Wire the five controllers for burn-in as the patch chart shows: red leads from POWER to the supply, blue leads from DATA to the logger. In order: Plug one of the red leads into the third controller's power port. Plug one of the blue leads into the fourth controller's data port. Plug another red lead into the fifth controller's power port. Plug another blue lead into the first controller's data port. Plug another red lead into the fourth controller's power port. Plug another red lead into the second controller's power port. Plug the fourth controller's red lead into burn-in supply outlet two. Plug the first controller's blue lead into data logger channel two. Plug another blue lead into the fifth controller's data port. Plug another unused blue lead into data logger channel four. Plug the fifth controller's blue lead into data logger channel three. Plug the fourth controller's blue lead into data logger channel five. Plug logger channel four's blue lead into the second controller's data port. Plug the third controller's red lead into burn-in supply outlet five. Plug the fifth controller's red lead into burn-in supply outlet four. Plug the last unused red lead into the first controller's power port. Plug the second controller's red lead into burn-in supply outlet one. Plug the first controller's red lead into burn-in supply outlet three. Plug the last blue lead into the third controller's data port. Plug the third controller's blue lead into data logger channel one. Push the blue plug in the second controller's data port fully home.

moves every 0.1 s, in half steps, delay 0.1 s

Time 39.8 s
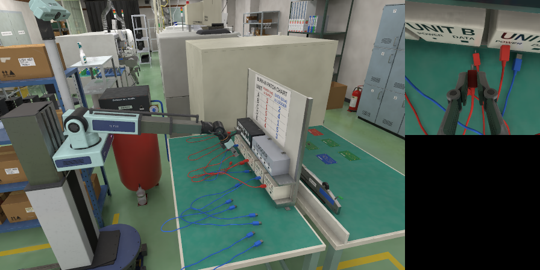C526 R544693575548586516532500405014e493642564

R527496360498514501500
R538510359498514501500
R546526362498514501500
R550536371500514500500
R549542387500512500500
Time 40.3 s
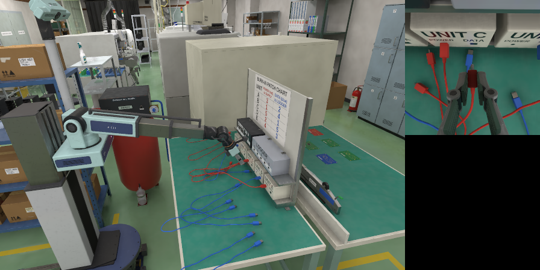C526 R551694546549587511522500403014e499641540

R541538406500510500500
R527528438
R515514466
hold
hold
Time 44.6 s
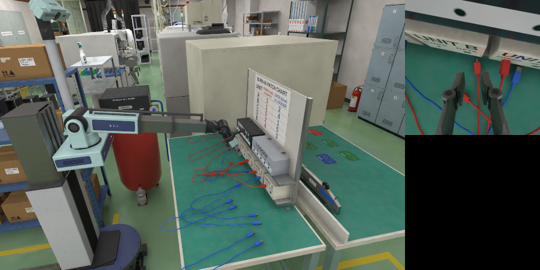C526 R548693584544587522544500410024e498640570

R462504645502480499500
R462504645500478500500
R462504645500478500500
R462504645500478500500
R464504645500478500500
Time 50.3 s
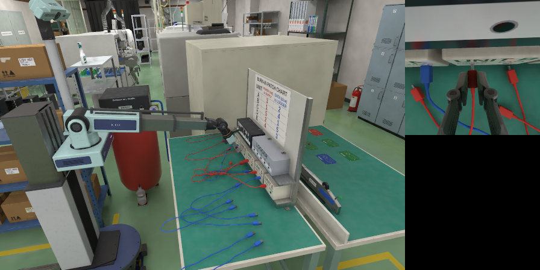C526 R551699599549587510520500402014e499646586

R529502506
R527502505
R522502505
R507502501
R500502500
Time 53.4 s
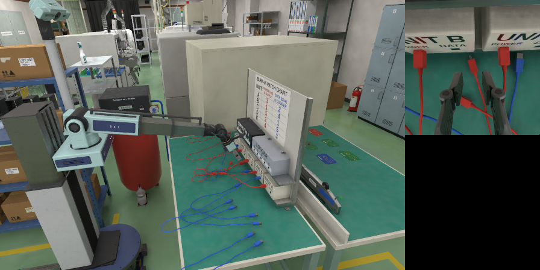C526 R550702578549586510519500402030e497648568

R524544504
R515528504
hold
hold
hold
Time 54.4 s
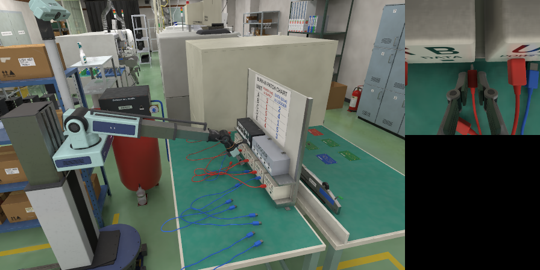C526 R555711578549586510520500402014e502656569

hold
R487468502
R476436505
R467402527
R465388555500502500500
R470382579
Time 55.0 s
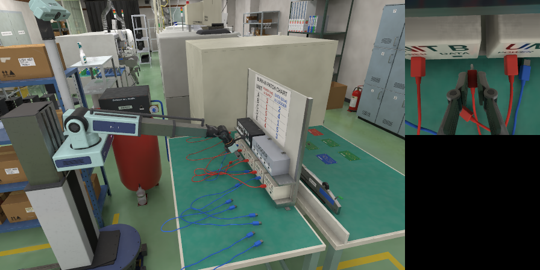C526 R551702580550586510520500402014e500650569

R472382594
R474380597501502502500
R475382599
R477394589
R480412577500502500500
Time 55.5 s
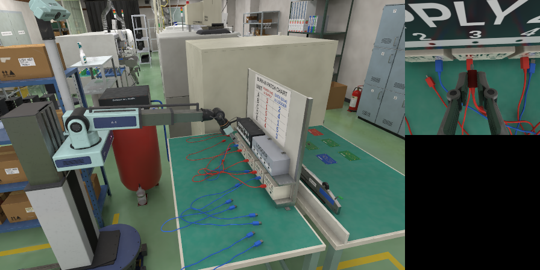C526 R545677599549587510519500402014e493626587

R488440553
hold
hold
hold
hold
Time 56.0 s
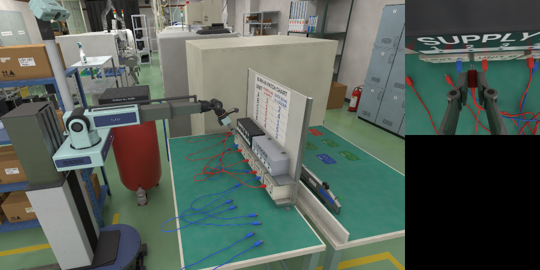C526 R544669606549587509518500402014e492620593

hold
R512498503499496503500
R527498505497494504500
R537498507
R537498508
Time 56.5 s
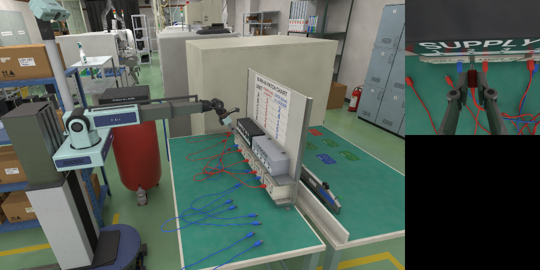C526 R547669606548587510520500402014e495619594

R535498507
R532498507
R529500506
R530502507
hold
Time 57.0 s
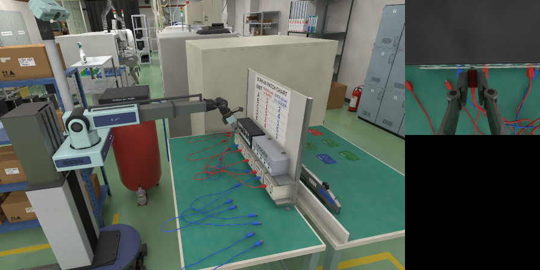C526 R550669607546588509521499402014e500619595

hold
R506502504
R498502501
hold
R498502501
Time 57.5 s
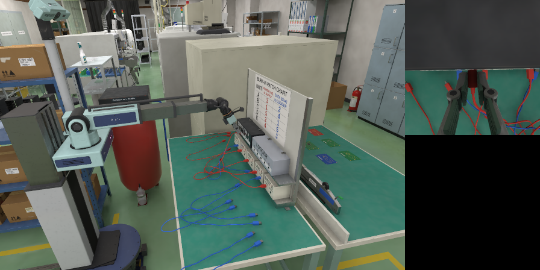C526 R551669607547588509521499402014e501619595

hold
hold
R498502501500500500510
hold
hold
hold
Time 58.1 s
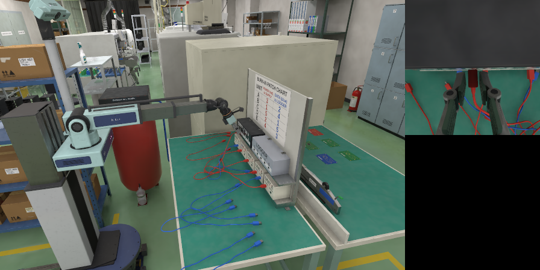C526 R551669608548587509521499402024e500619595

R491486495
R477460489
R463454465501500497510
R459470429503500492500
R464508399504500489500
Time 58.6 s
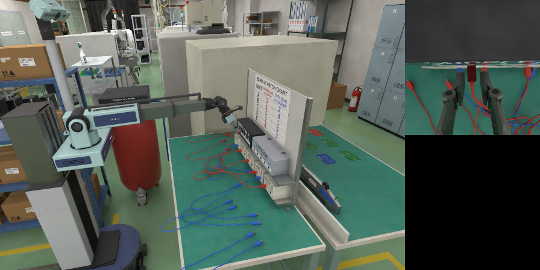C526 R548664605548587510521499402024e495615591

R479546384503500488500
R490570380502502486500
R498582381502502486500
R499586380502502486500
R499588380502502486500
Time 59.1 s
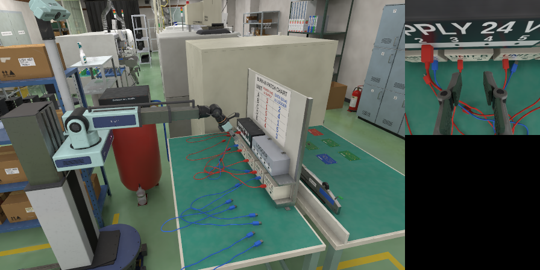C526 R545674583556582511520500402034e488627570

R501590379502502486500
R501590379502502486500
R501584388503502488500
R501574402503500488500
R500556427
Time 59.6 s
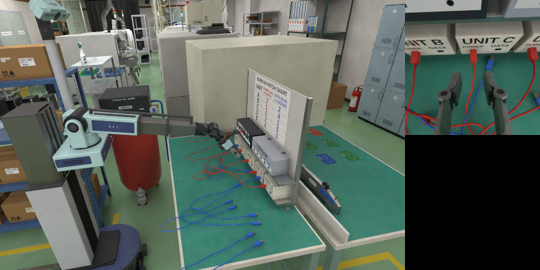C526 R545691561563577512519500402034e484644551

R500532453
hold
hold
R499502498
hold
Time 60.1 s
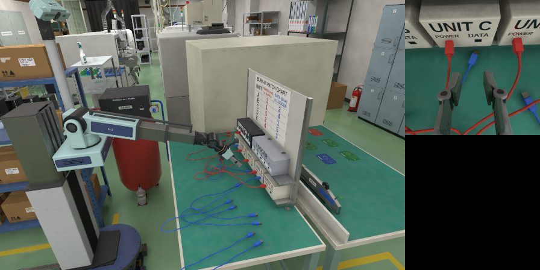C526 R545696553565575513519500402034e484648545

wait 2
R518520505500502500500
R537540508
R558560510501502497500
R565568510
R563564510
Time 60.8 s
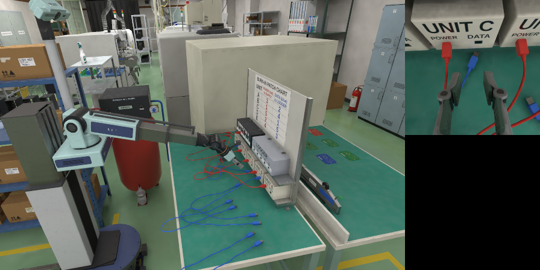C526 R549701554566575512519500402034e488653546

R551556509
R537540507
R521524503
hold
hold
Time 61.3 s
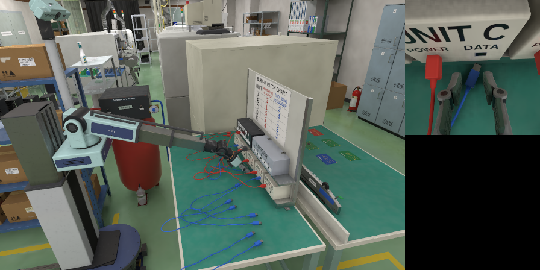C526 R559711556566574512518500402034e497662548

hold
R500502500500500500466
hold
hold
hold
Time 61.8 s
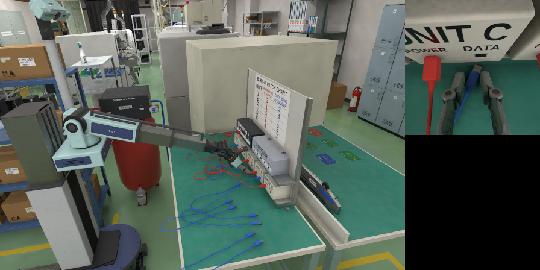C526 R559711556566574512518500402019e498662548

hold
R503502501
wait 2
R488476497
R475450490
R469416473
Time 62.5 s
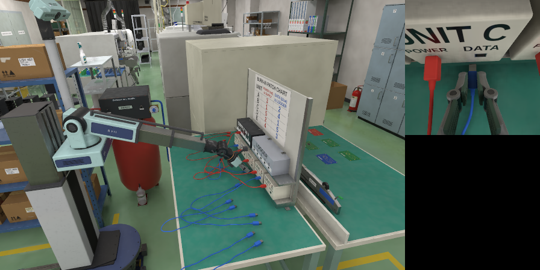C526 R559710556566574512518500402014e497662548

R474394455
R486384440
R496380433
R502380428
R504382427
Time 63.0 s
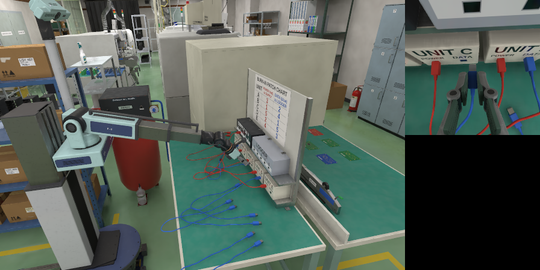C526 R555690546566574512518500402014e493645541

R503394434
R504410445
R502440463
hold
hold
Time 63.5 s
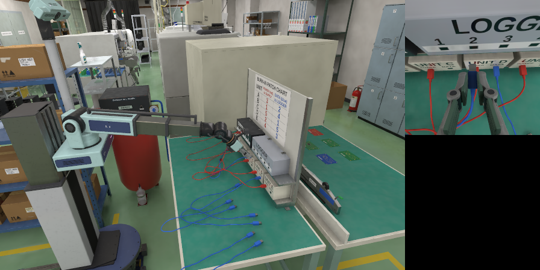C526 R556672535566574512518500402014e493628530

hold
hold
hold
R514492502499498503500
R529484504500496504500
R538484506
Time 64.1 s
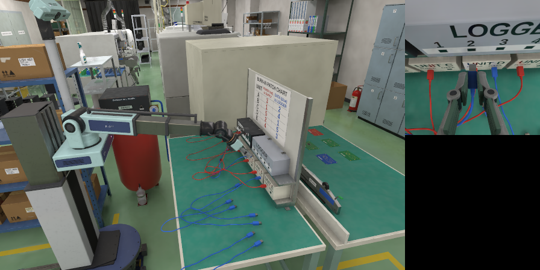C526 R557671535566574513519500402014e494627529

R538490506
R535496507
R530498507
R522500505
hold
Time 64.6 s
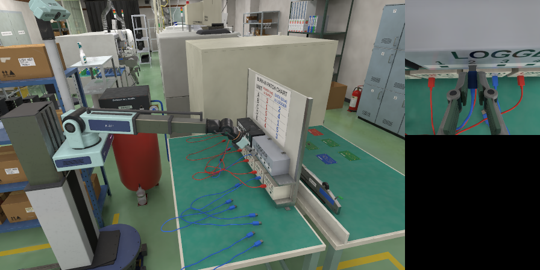C526 R563669536564575513520500402014e502625530

hold
hold
R517502503
R524502504
R524502504
hold
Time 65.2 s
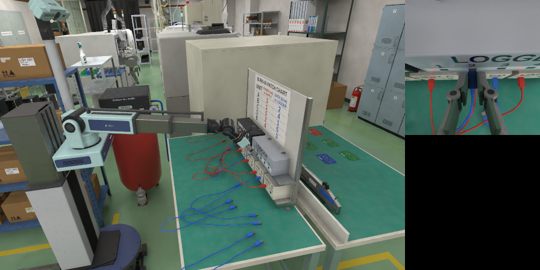C526 R564669536564576513520500402014e503624530

R507502501
R497502499
R495502498
hold
hold
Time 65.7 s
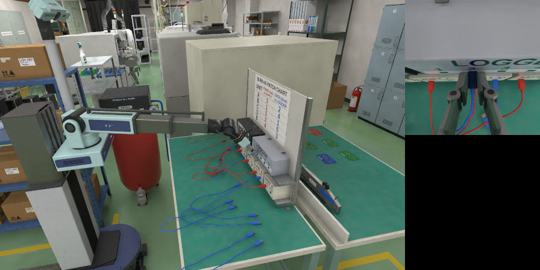C526 R565669536565575514520500402014e503625530

hold
hold
R496500500499500503510
R496500500499500503506
hold
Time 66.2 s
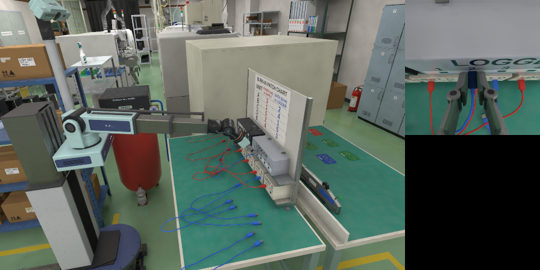C526 R565669536565575514520500402014e503625530

R497500499
hold
R496500497
R492500497500500500480
hold
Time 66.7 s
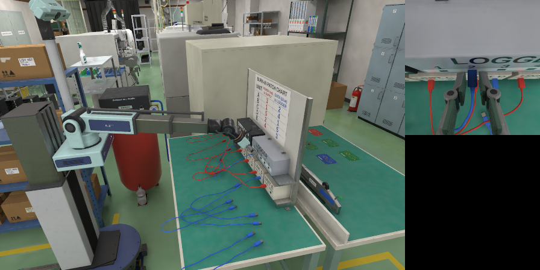C526 R564669536564576513520500402017e503625530

hold
hold
R496500500
R500500500
R505500502
R512500503
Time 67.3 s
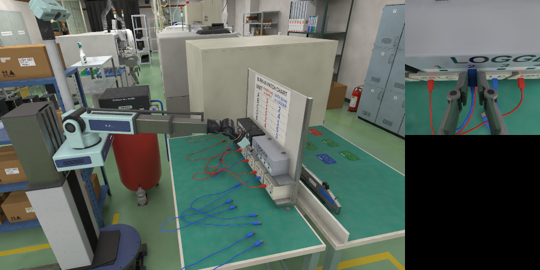C526 R564669536565575513520500402014e503625530

R517500503
hold
R514500502
R505500502
R497500499
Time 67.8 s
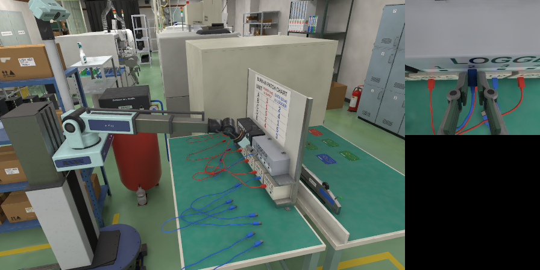C526 R564669536563576513520500402014e504624530

hold
R497500499
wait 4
R496500500
hold
hold
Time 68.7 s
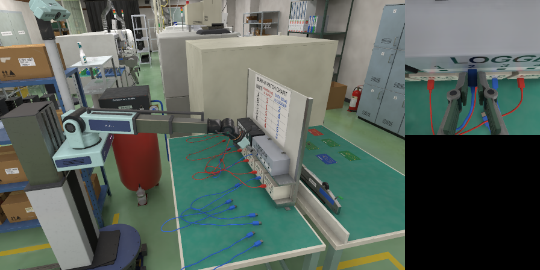C526 R564669536565575513520500402014e502625530

R495500498500500500510
hold
hold
hold
R496494500
R476474492
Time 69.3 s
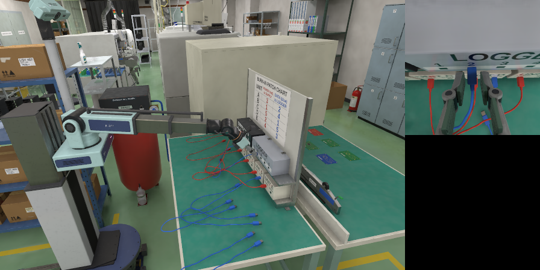C526 R563669536565575513520500402024e502625530

R449458478499498503500
R425460447498494505500
R410478420497488508500
R410512397497486508500
R416540387497484508500
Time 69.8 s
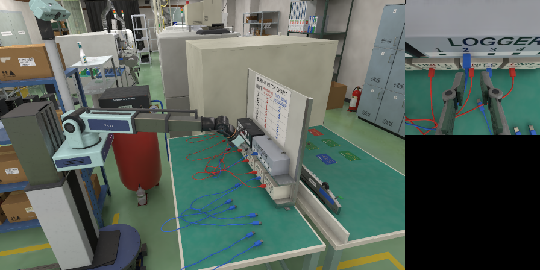C526 R554663530563577514522500403024e494619524

R422558382496484511500
R424568381496484511500
R426570380496484511500
R426570380496484511500
R426572380496484511500
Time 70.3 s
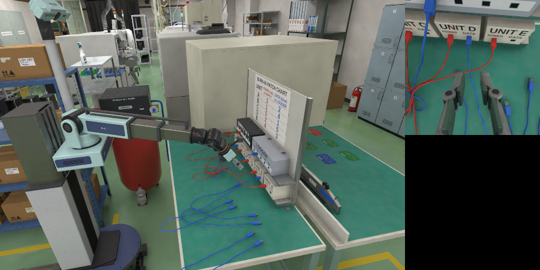C526 R539673507556581519533499405024e483626503

R426572380496486511500
R426572380496486511500
R428570384496486511500
R436562396496486511500
R446552413497488508500
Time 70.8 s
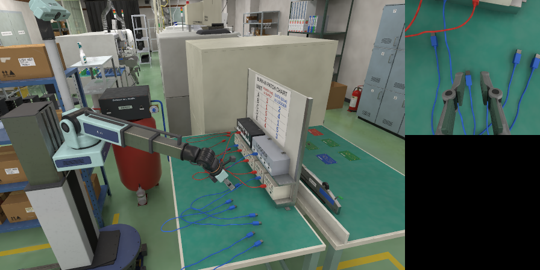C526 R525687484549585522542500409024e475636481

R466534443
R481518469
hold
hold
hold
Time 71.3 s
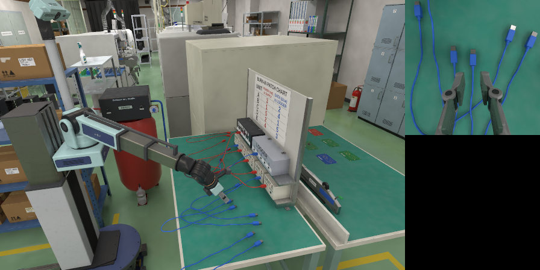C526 R518694473545586524547500412024e471641471

hold
hold
R500500500
hold
R503500501
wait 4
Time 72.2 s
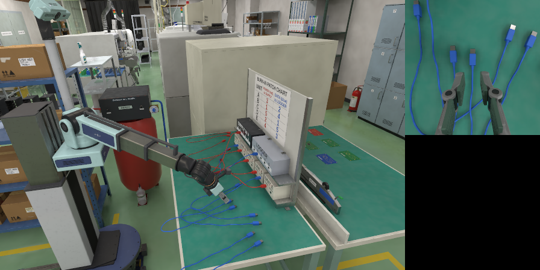C526 R518694473544586524547500412024e471641471

R512524505498502501500
R524548513498506501500
R536572520498508501500
R542580522500508500500
R539576521500508500500
R533564517
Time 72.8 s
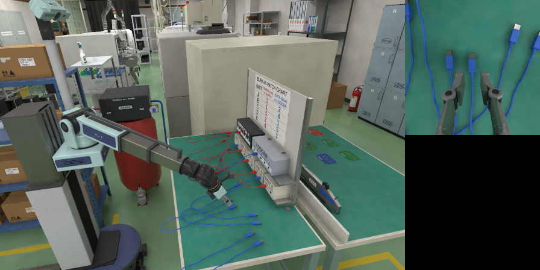C526 R524704476545587521543500410024e477651474

R523546511
R514528506
hold
hold
hold
